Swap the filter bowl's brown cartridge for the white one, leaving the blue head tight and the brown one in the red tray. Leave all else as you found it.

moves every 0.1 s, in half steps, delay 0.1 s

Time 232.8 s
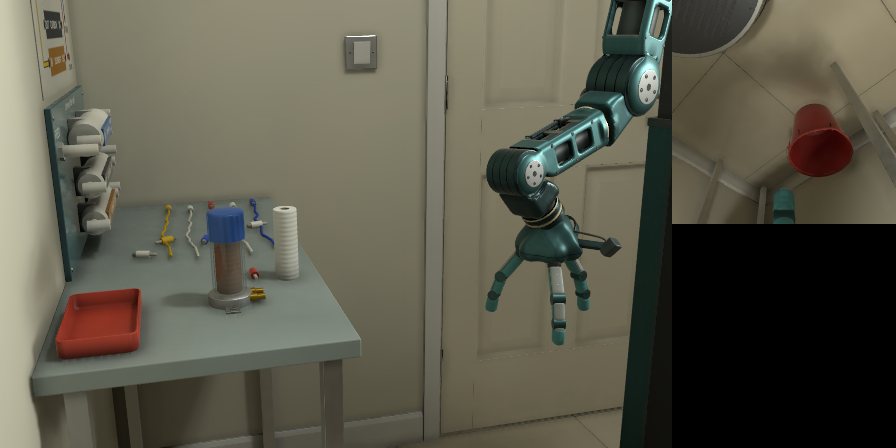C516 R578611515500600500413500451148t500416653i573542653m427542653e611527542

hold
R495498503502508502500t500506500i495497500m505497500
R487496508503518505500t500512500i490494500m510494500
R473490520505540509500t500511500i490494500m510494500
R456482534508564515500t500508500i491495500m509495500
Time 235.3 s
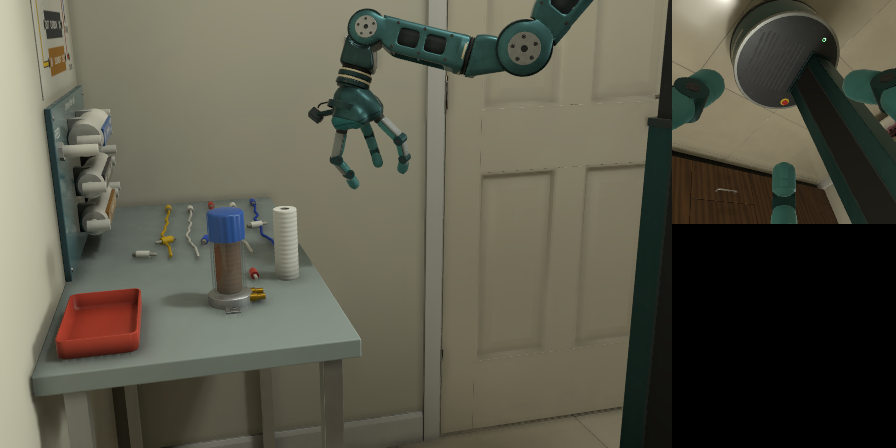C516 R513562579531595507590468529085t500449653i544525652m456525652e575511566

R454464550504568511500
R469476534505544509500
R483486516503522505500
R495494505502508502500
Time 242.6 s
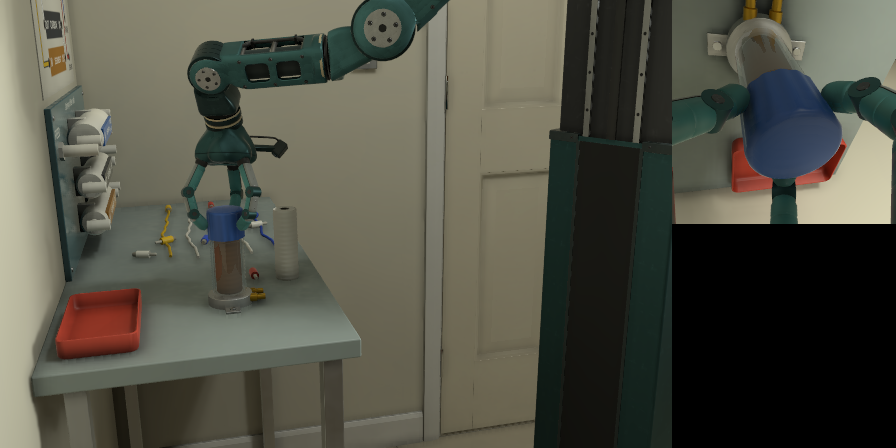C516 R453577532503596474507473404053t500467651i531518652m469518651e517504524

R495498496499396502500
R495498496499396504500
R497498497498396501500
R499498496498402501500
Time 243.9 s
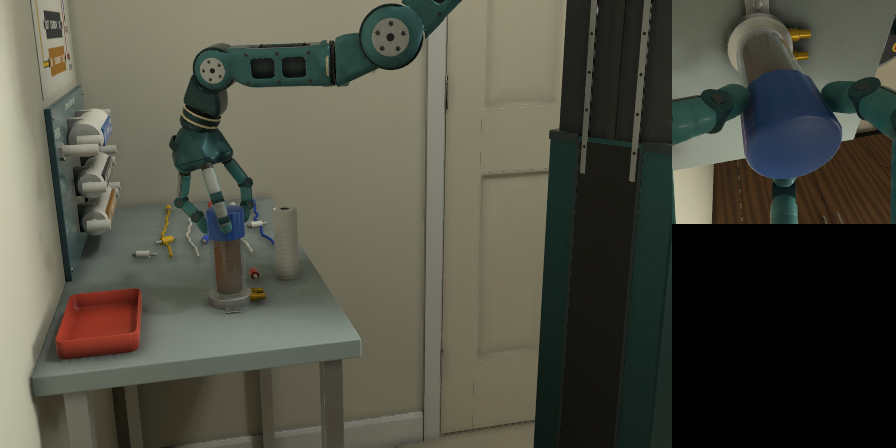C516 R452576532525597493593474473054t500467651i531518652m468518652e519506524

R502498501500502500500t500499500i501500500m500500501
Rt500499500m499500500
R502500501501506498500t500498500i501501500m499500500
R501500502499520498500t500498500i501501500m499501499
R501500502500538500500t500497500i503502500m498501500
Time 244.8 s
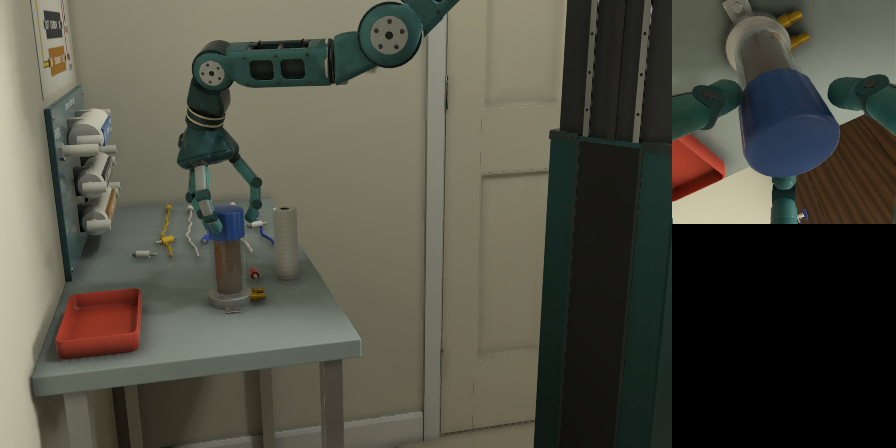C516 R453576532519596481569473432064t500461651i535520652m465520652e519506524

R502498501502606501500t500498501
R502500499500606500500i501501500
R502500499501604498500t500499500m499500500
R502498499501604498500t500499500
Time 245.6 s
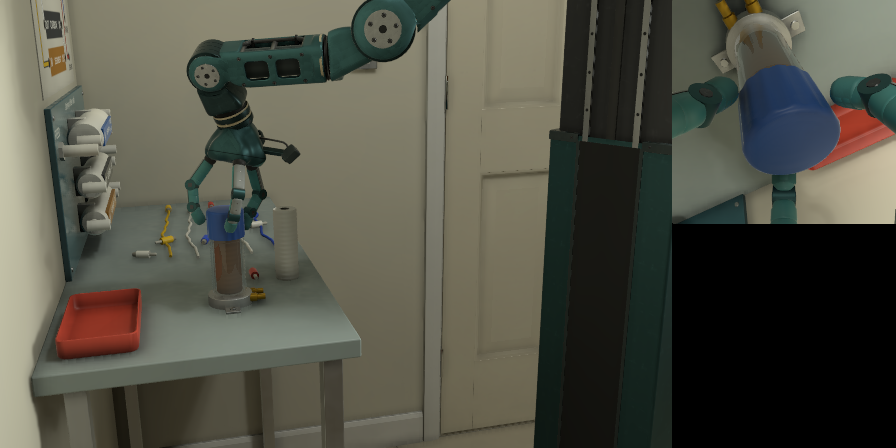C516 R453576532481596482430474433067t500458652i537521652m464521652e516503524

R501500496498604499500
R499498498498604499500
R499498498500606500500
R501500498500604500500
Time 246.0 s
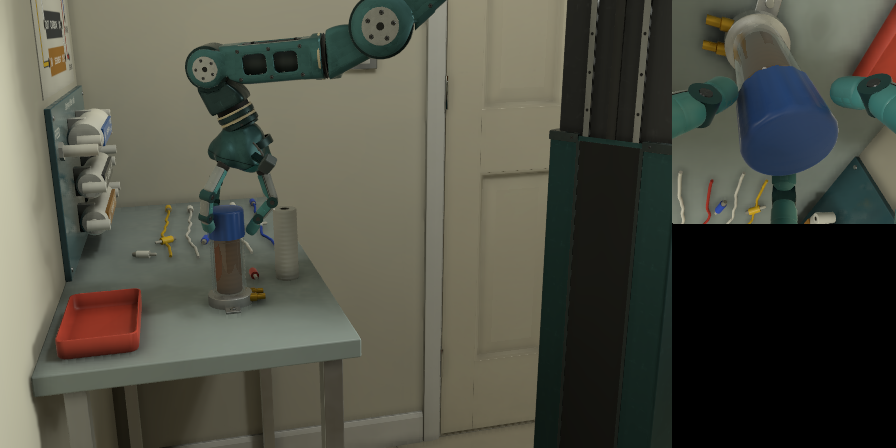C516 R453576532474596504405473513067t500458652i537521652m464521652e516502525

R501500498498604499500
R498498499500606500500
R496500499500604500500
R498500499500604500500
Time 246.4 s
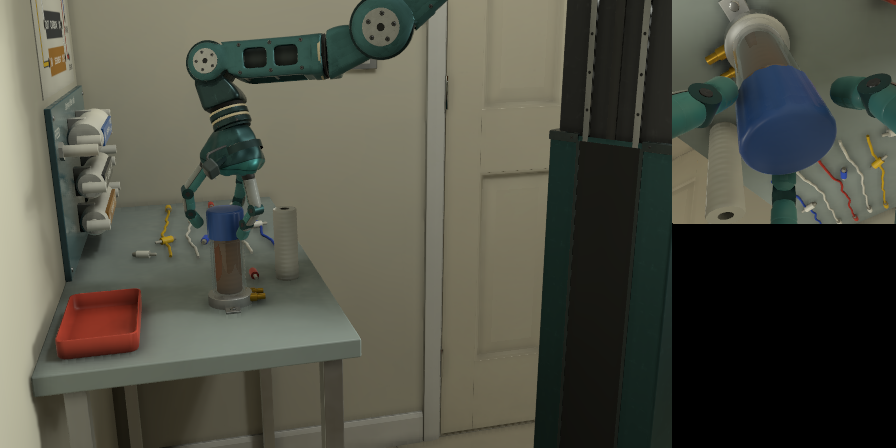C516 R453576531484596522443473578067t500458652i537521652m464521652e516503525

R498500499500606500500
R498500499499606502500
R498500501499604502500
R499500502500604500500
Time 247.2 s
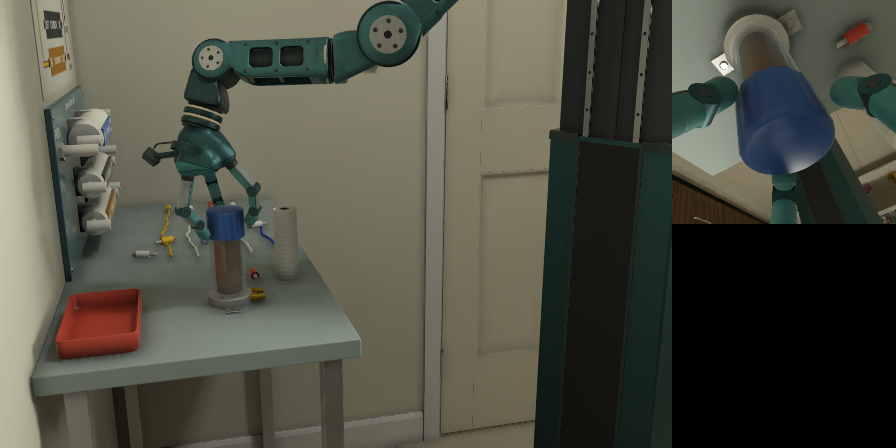C516 R453576532521597515579474555067t500458652i537521652m464521652e519506525

R499500502502576501500
R500500500502552501500
R501500498500526500500
hold
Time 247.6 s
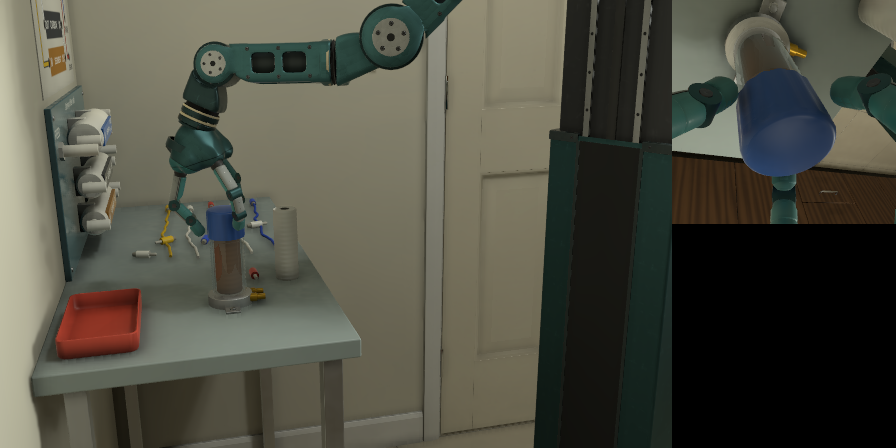C516 R453576532526597503596474511067t500458652i537521652m464521652e520506525

hold
Rt500502500i498499500m502499500
R502500501500498500500t500508500i493496500m507496500
R502500501500496500500t500505500i496498500m504498500
R500500500500494500500t500507498i491495498m509495498
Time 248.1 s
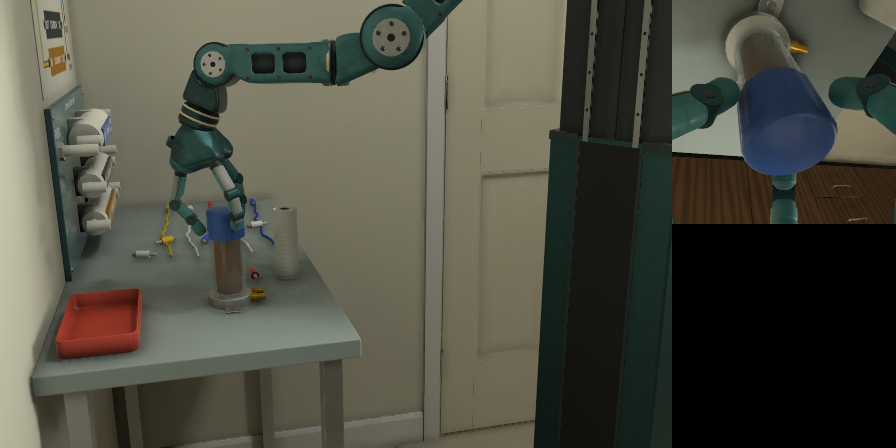C516 R453576532526597502596474509062t500461652i534520652m466520652e520506525

R501500498500480500500t500515495i482490493m519489493
R501498498500462500500t500524491i472484487m529483486
R502498499500434500500i472484487m530483486
R503498497500410500500
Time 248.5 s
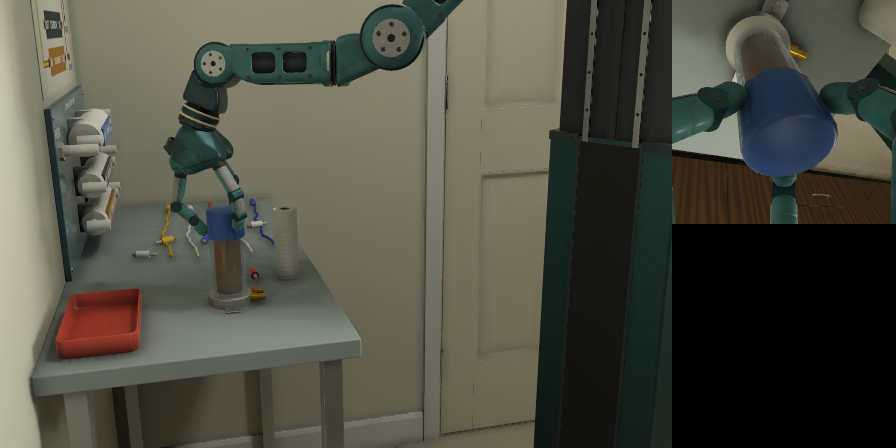C516 R453576532525597508592474530054t500464651i529517651m469518652e520506525

R505498497500400500500i474485487
R505498497501396498500
R504498499501394498500
R506498500499394498500
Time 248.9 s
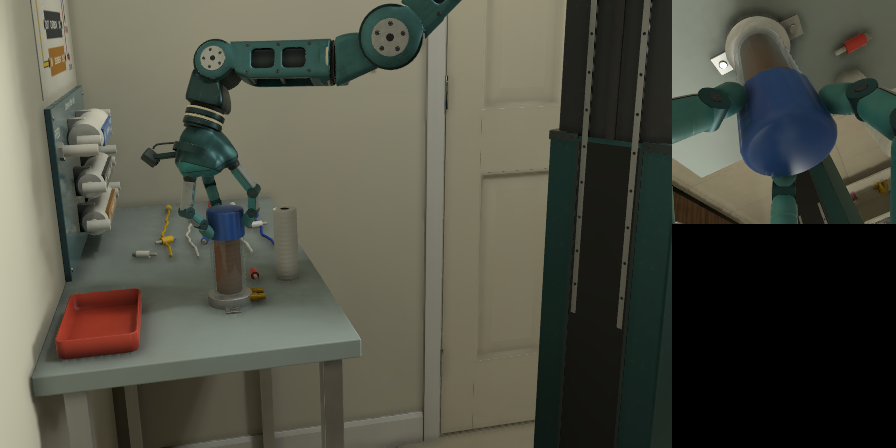C516 R453576531514597522554474580054t500464651i529517651m469518652e519506525

R506498502501396498500
R505498504500396500500
R505496504500394500500
R505498506501396498500
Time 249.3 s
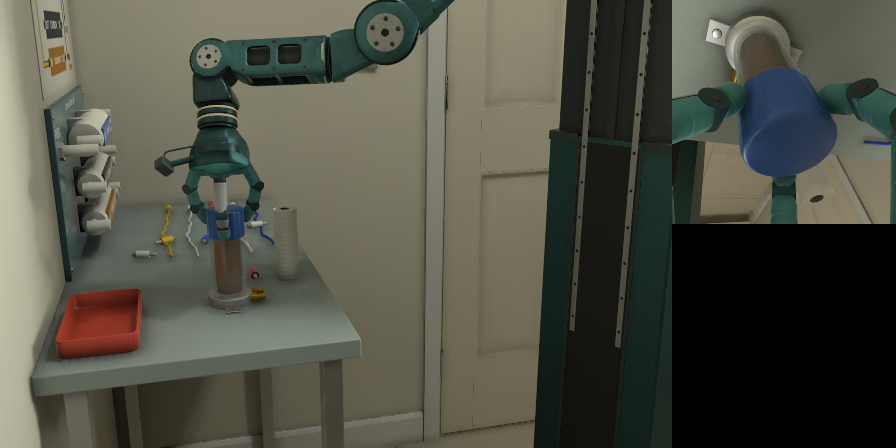C516 R453576531491597524470474592053t500464651i529517651m469518651e517504526

R505498506502396499500
R504498507502396501500
R502498507502396501500
R500496508502394501500
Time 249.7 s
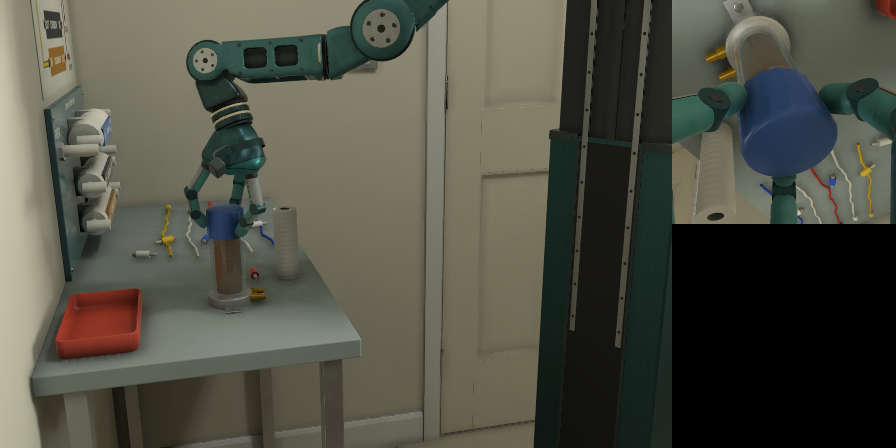C516 R453575531476597511414474543053t500465651i530517651m469518651e516503525

R500498508502394501500
R498498508502396501500
R498496508502396501500
R496498507501394502500
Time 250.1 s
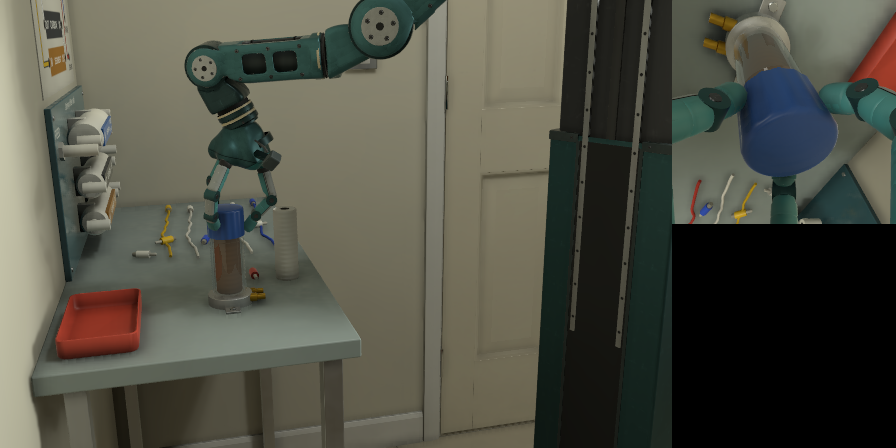C516 R453575531475597493406474477053t500465651i530517651m469518651e516502525

R496498507501394502500
R494496505501396502500
R493498504499396502500
R493498502499394502500
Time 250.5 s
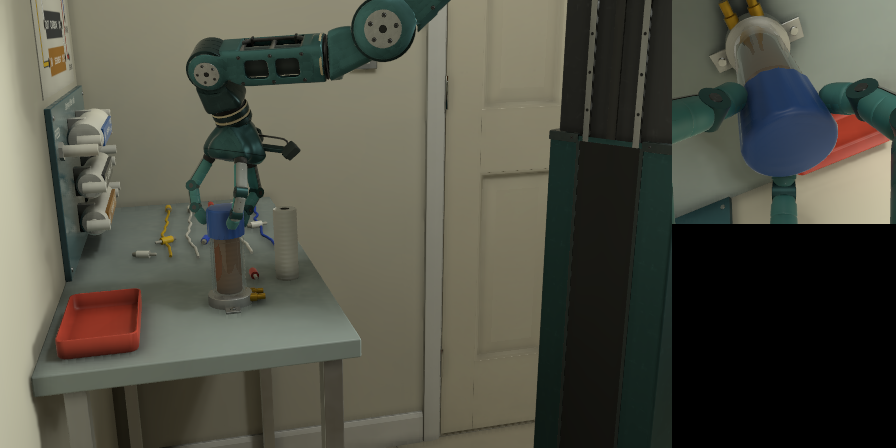C516 R453575532490597476460474412053t500465651i530517651m469518651e517504524

R493496502499394502500
R494498500499394502500
R494498500499396502500
R496498499499396502500
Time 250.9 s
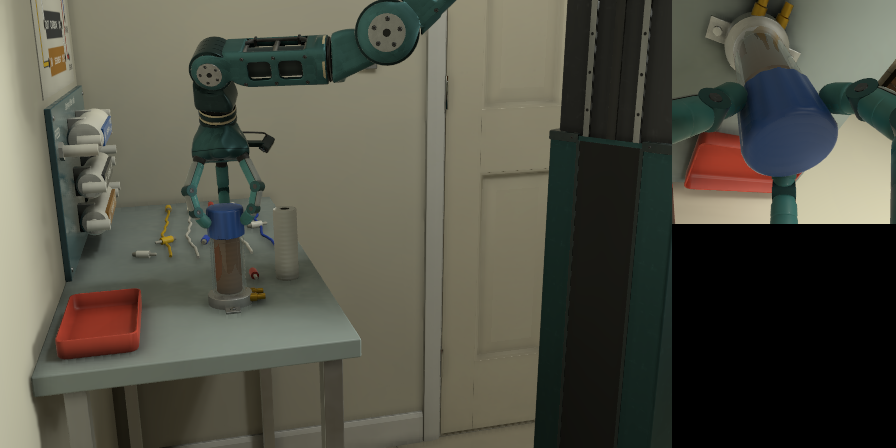C516 R453575532508597475526474407053t500465651i530517651m469518651e518505524

R496498499498398501500
R497498497498402499500
R499498498500424500500
R499498498499450502500
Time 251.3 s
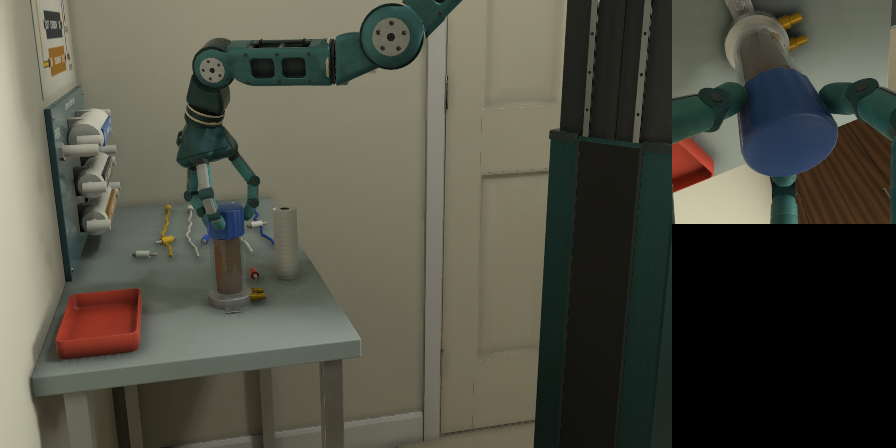C516 R453575532523597487584474452053t500465651i530517651m469518652e519506524

R498498499498474499500
hold
R500498500
hold
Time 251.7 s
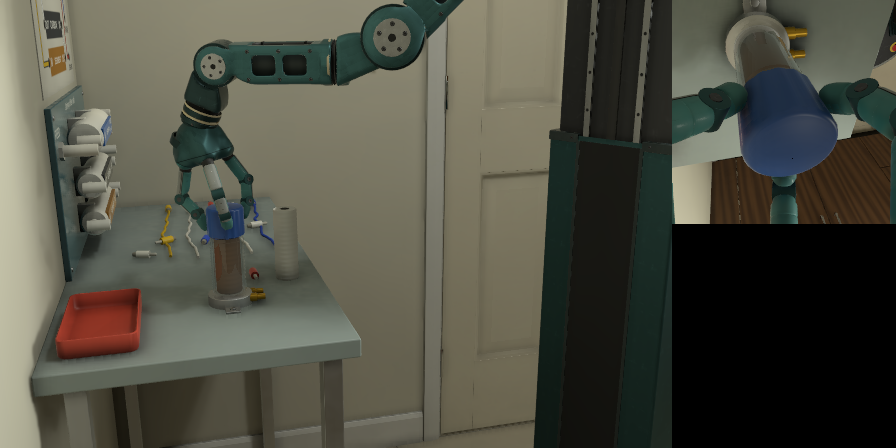C516 R453575532525597493593474473053t500465651i530517651m469518652e520507524

hold
R500498500500502500500t500517495i479488492m522486491
Rt500506499i493496498m508495498
R500498500500502500500t500499500i501500500m499500500
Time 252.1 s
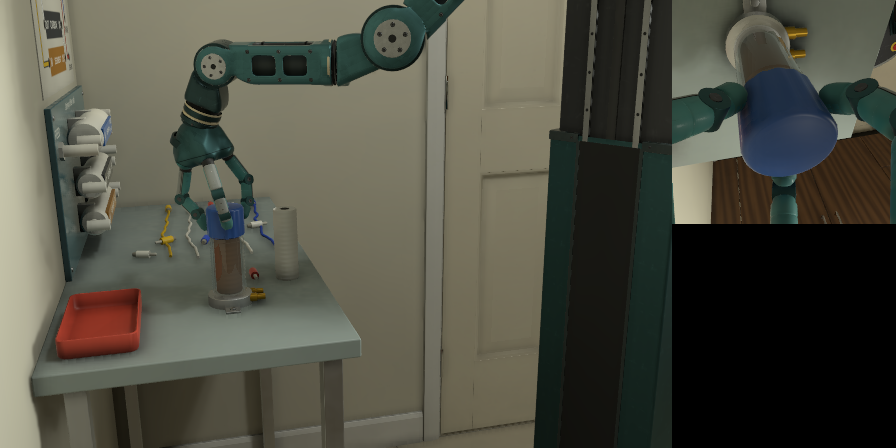C516 R453575532525597493593474473054t500465651i530517651m469518652e520507524

R500498500501506498500t500499500
R500500500501520498500t500499500i501501500m499501500
R500500500500538500500t500498500i501501500m499501500
R504500501500566500500t500497500i502501500m498501500
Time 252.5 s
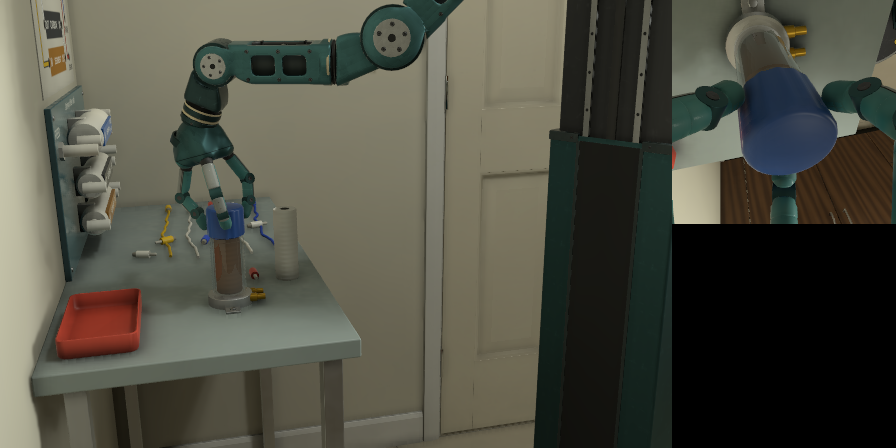C516 R453575532524597491590474466058t500463652i532518652m467519652e520506524

R504500501500590500500t500498500
R503500503500600500500t500499500i502501500
R503502503500604500500t500499500i502501500m499501500
R504502501501606498500t500498500i502501500
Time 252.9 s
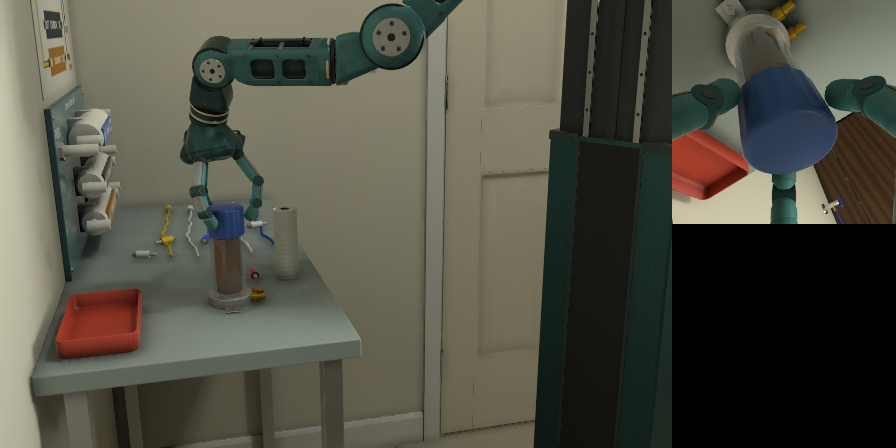C516 R453575532512597477546474415063t500460652i534520652m465520652e519506524

R502500499501606498500m499501500
R502500499500604500500t500499501i502501501
R502500499500604500500
R502500499500606500500
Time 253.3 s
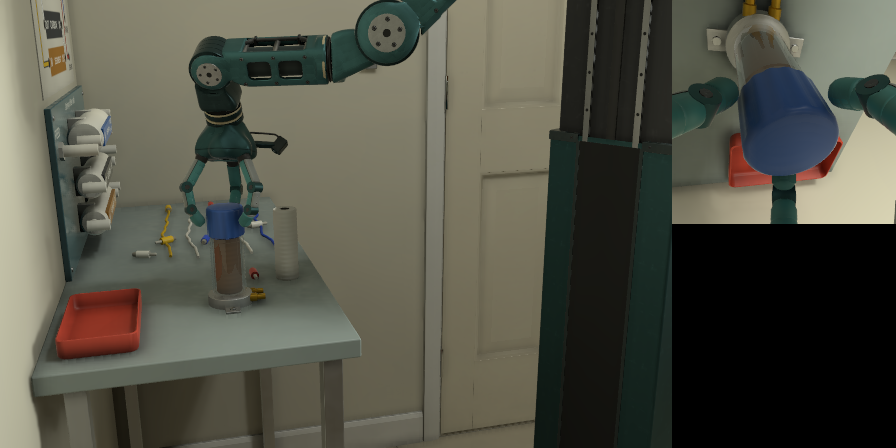C516 R453575532494596474480474406066t500458652i536521652m464521652e518505524

R502500499501606498500
R502500499501604498500
R501500498500604500500
R501500496500604500500
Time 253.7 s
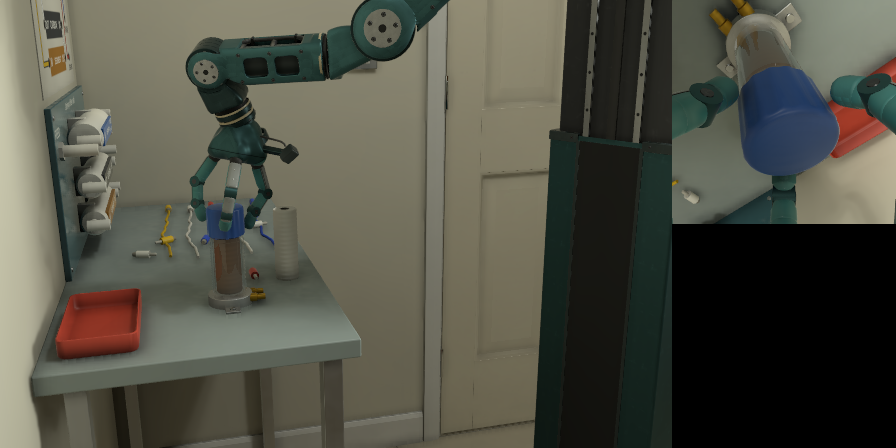C516 R453575532477597489413474457067t500458653i537521653m464521652e516503524

R501500496500604500500
R499500498500604500500
R499500498498606499500
R498500499498606499500
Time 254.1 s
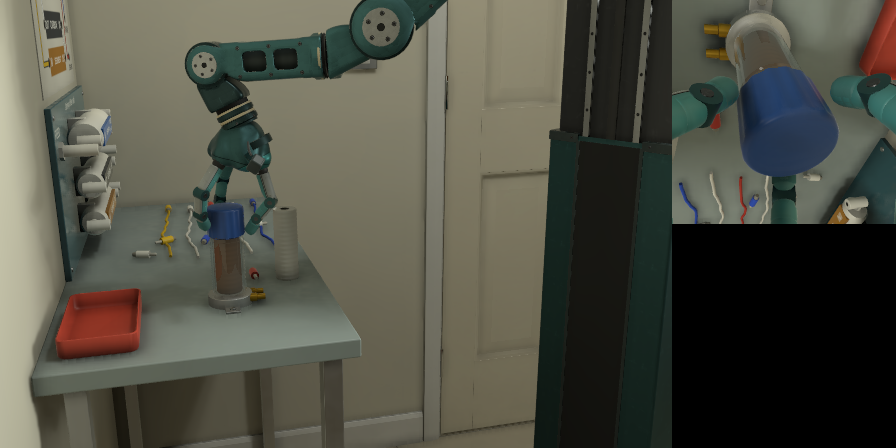C516 R453575531475596509409474532067t500458653i537521653m464521652e516502525

R498500499500604500500
R498500499500604500500
R498500499500604500500
R498500499499604502500
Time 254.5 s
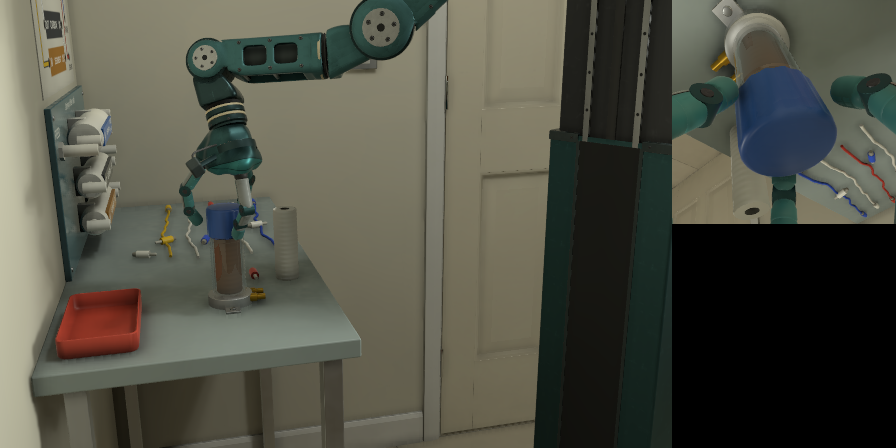C516 R453575531487597523451474583067t500458653i537521653m464521652e516503525

R498500499499606502500
R498502501500606500500
R498502501500606500500
R498500501500604500500
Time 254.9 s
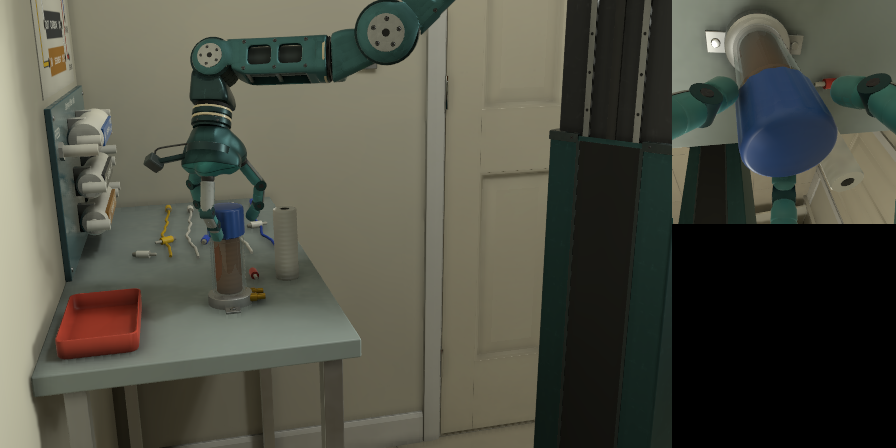C516 R453575531510597524535474590067t500458653i537521653m464521652e518505525

R498500501502604501500
R499500502502602501500
R499500502499596502500
R499500502499576502500
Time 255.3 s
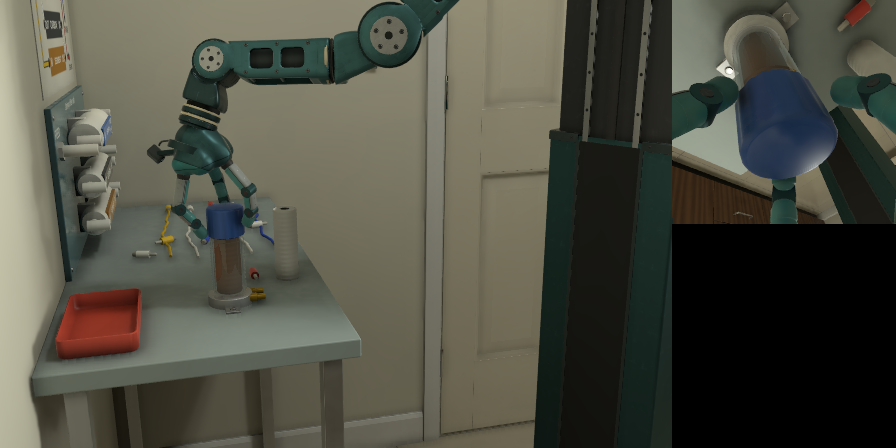C516 R453575532524596511588474539067t500458653i537521653m464521652e520506525

R500500500502552501500
R500500500502526501500
hold
hold
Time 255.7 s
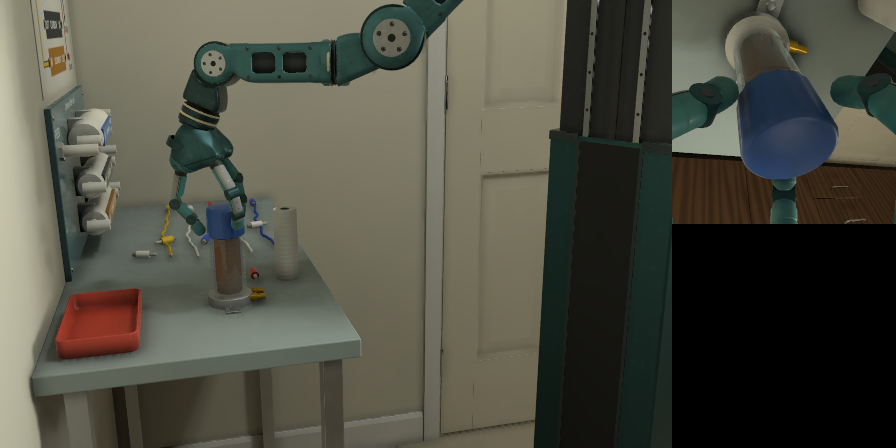C516 R453575532526597502596474508067t500458653i537521653m464521652e520506525

R501500498500498500500t500503500i497498500m502499501
Rt500509500i492496500m507496501
R500500500500496500500t500502500i498499500m501499500
R500500500500494500500t500507498i491495497m509495497
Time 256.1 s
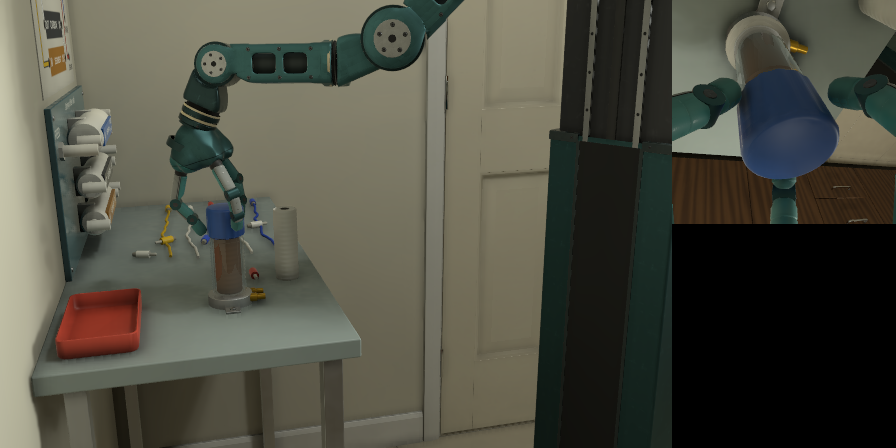C516 R453575532526597503596474509061t500462653i534520653m466520653e520507525

R502500499500480500500t500516494i481489492m520489492
R502500499500462500500t500525490i471483486m530483486
R502498499501434498500m529483486
R503498497501410498500
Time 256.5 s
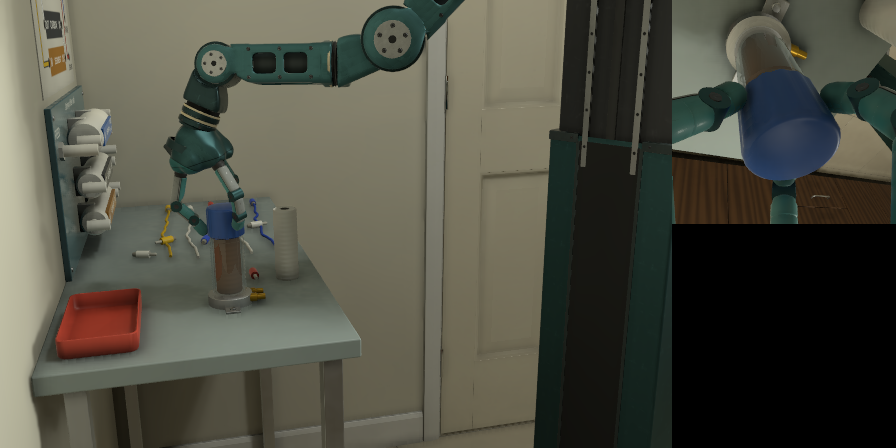C516 R453576531525597507594475524054t500465652i530517651m469518652e520507525

R504498499498398499500
R504498499498396499500i472484486
R506498500501396498500
R506496502501394498500
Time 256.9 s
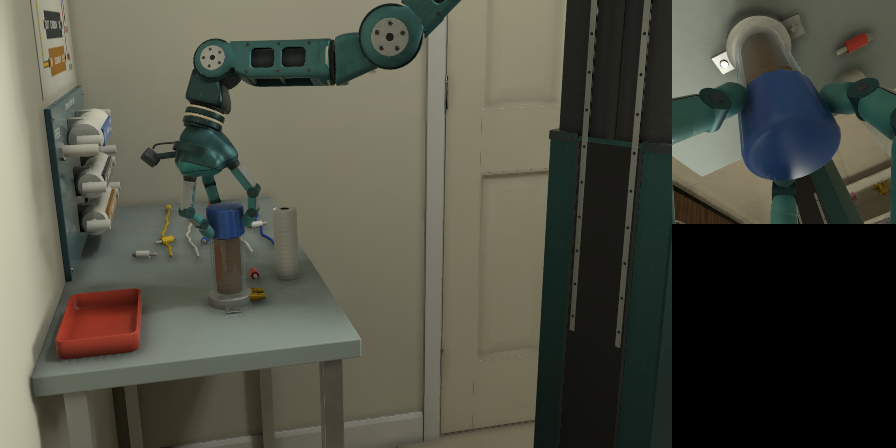C516 R453576531511597523546474585054t500465651i530517651m469518652e519506525

R506498502501394498500
R505498504501396498500
R505496504501396498500
R503496505500394500500
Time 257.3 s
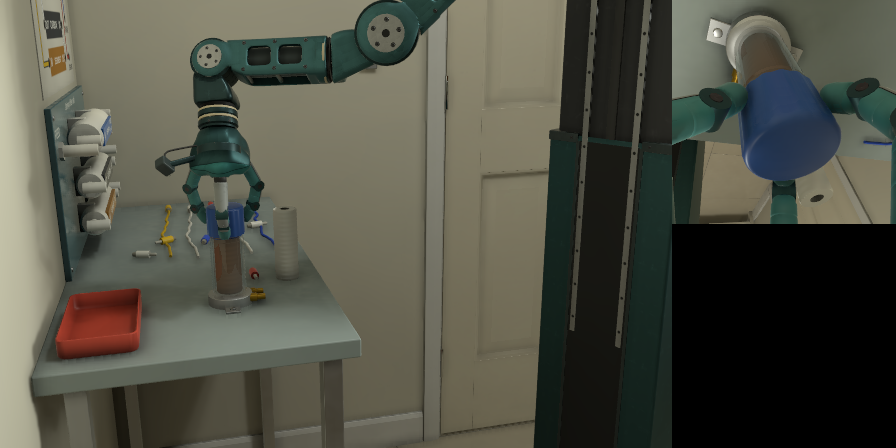C516 R453575531491597524470474592054t500465651i530517651m469518652e517504525

R503498505500396500500
R502498507502396501500
R500496506502396501500
R500496506502396501500
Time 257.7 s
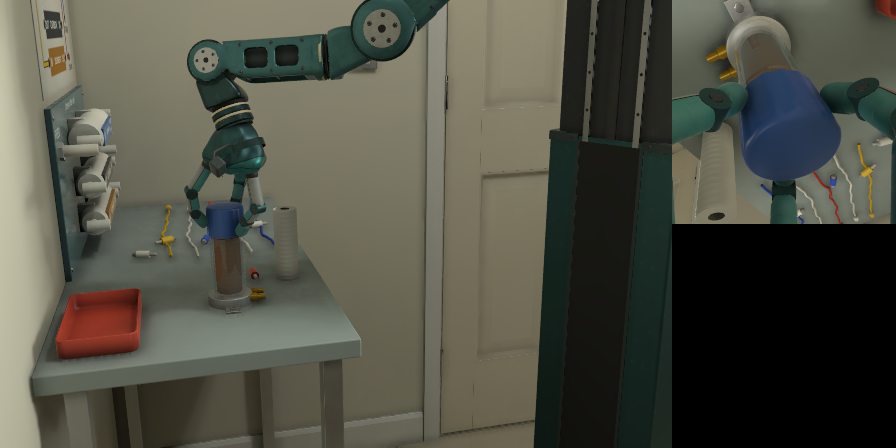C516 R453575531476597510413474543054t500465651i530517651m469518651e516503525

R498498506502394501500
R498498506502394501500
R496496505502396501500
R496498505501396502500
